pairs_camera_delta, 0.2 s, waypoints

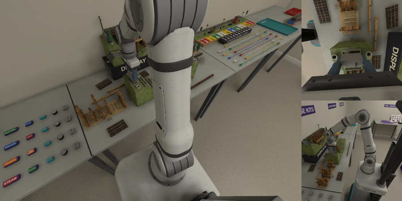R -100 -137 702, 0 60 80, -54 -67 50, 58. Base. Head -27 53. Camera 676, 0 -60 -80

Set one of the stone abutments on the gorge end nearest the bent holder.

position x=+0 y=+1 z=+2 rotation rx=+0.0 ry=+0.0 rz=+0.1 grip=-10
